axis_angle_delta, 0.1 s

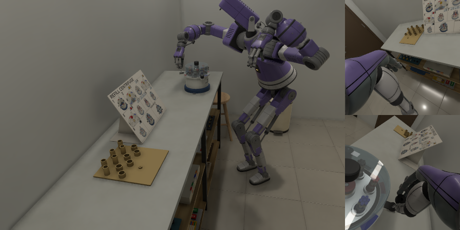R 511 -272 174, 0 1 -100, 69 72 1, 18, tips 15 30 124, 24 63 125, 6 63 125, -10 43 55. L 330 400 341, 0 0 -100, -92 -39 0, 96, tips 15 12 123, 21 -106 124, 4 -106 125, -13 -107 122. Base. Camera 1119 1519 731, -25 -86 -45, -95 31 -7

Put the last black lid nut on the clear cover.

right position: -0.1 -0.5 -0.7; rotation: -0.81 0.58 -0.10 0.4; gripper: 0.3; thumb: 0.2 1.6 -0.5; index: -0.1 -0.8 -0.2; middle: 0.0 -0.7 -0.3; ring: 0.0 0.0 0.0
left position: 0.0 0.0 0.0
base: 0.0 0.0 0.0
